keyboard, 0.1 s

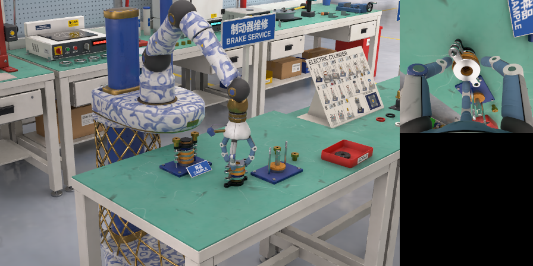R 128 768 1778, 0 100 0, 28 0 96, 62, tips 0 -39 146, 34 20 147, -34 19 146. Base. Camera 848, 0 35 94, 100 -1 0

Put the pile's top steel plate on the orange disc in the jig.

> x8 thumb 0 2 0 index -2 -1 0 middle 2 -1 0
